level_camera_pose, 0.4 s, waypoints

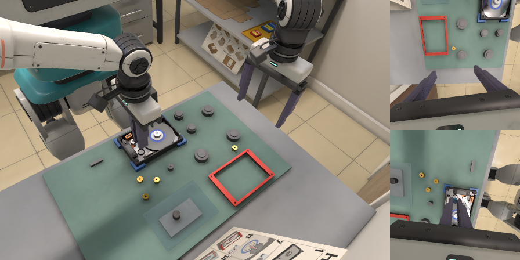R -89 569 411, 0 100 0, -62 0 78, 12. L 211 497 479, 0 100 0, -71 0 70, 112. Base. Camera 634, 7 78 62, 100 -9 0
R478642353500600500438500578012 L553624370500600500429500570112 B500500500

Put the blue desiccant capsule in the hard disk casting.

R478643353500600500438500579000
